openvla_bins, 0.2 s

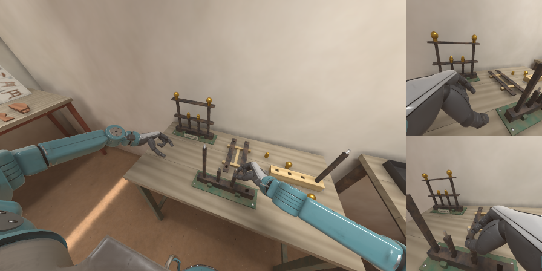R 141 160 577, -67 31 68, 41 -61 68, 2, tips 15 33 124, 16 56 126, 7 45 63. L -171 67 645, 66 69 29, -35 62 -70, 36, tips 15 -11 124, 15 -82 125, 6 -43 75. Base. Head 21 42. Camera 656, 0 -75 -67

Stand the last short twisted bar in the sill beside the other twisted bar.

128 131 131 128 129 127 0 128 128 128 128 128 128 128 128 128 128 128 128 128 128 128 95 128 128 128 128 128 128 128 128 128 128 128 128 128 128
